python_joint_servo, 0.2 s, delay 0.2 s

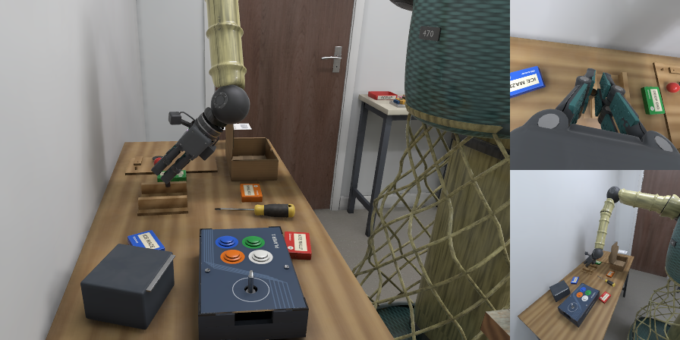R joints 109 15 28 110 -137 -59 -36, 772 -165 117, 61 -29 -73, -42 -91 1, 12. Torso joints 815. Base. Camera 894 747 495, -33 -86 -38, -94 35 3
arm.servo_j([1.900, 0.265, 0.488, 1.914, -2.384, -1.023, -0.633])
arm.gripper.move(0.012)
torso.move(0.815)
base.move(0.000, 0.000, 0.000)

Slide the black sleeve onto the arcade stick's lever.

arm.servo_j([1.906, 0.167, 0.555, 1.938, -2.397, -1.020, -0.672])
arm.gripper.move(0.008)
